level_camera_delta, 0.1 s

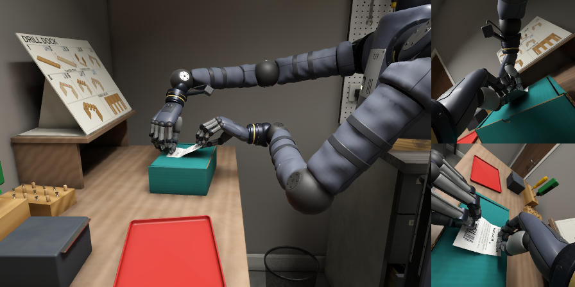R -133 267 903, -1 100 -3, -35 -3 -94, 7, tips 16 37 124, 21 59 126, 4 59 125, -13 59 122, -27 62 109. L -41 245 893, -83 56 -5, 56 83 3, 3, tips 15 -38 124, 21 -55 125, 4 -57 125, -12 -52 121, -28 -53 109. Base. Camera 339, 0 27 96, 100 0 0

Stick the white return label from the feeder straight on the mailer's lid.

R500513500500500499502t499497501i500499500m500500500r500500500l500500500 L498501500500500500509t500505500i500495500m500497500r500492500l500493500 B500500500
